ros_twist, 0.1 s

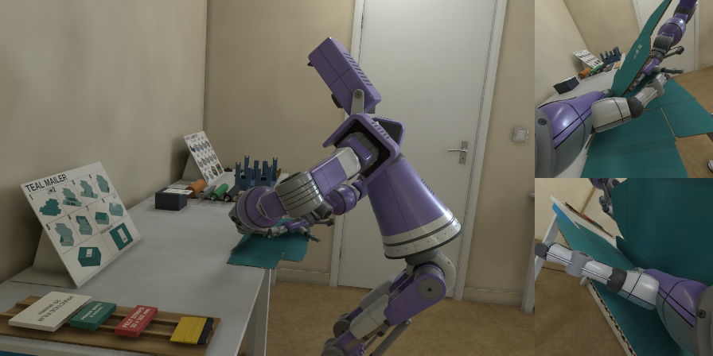R 355 -67 730, 24 28 -93, 60 71 36, 96, tips 123 3 33, 27 145 95, 5 155 98, -17 147 96. L 371 177 799, -14 -26 -96, -48 86 -16, 90, tips 113 -45 56, 26 -147 92, 6 -152 103, -17 -145 97. Base. Camera -157 1511 1314, 35 -92 -19, -93 -37 6

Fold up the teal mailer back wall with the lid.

right_twist: {linear: {x: 0.000, y: 0.000, z: 0.000}, angular: {x: 0.00, y: 0.00, z: 0.00}}
right_gripper: {position: 0.096}
right_thumb: {thumb_x: 0.000, thumb_y: 0.000, thumb_z: 0.000}
right_index: {index_x: 0.003, index_y: -0.029, index_z: 0.022}
right_middle: {middle_x: -0.008, middle_y: 0.028, middle_z: -0.018}
right_ring: {ring_x: 0.000, ring_y: -0.017, ring_z: 0.002}
left_twist: {linear: {x: 0.000, y: 0.000, z: 0.000}, angular: {x: 0.00, y: 0.00, z: 0.00}}
left_gripper: {position: 0.073}
left_thumb: {thumb_x: 0.000, thumb_y: 0.000, thumb_z: 0.000}
left_index: {index_x: 0.022, index_y: 0.022, index_z: 0.010}
left_middle: {middle_x: 0.000, middle_y: 0.000, middle_z: 0.000}
left_ring: {ring_x: 0.000, ring_y: 0.000, ring_z: 0.000}
cmd_vel: {linear: {x: 0.000, y: 0.000}, angular: {z: 0.00}}
